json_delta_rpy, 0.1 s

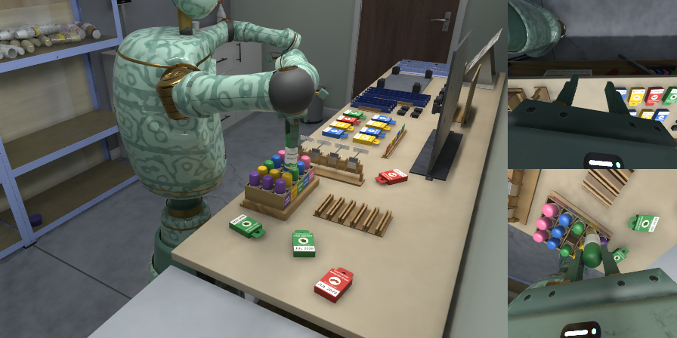R 343 -159 222, 2 -1 -100, 19 -98 1, 31. L 410 359 190, 0 2 -100, 76 65 2, 50. Base. Camera 169 -1192 697, 6 88 -48, 100 -7 -2

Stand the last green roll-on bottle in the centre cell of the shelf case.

{"right": {"position": {"x": -4.6, "y": 17.1, "z": 0.1}, "rotation": {"roll": 0.0, "pitch": 0.1, "yaw": -0.3}, "grip": 0.23}}
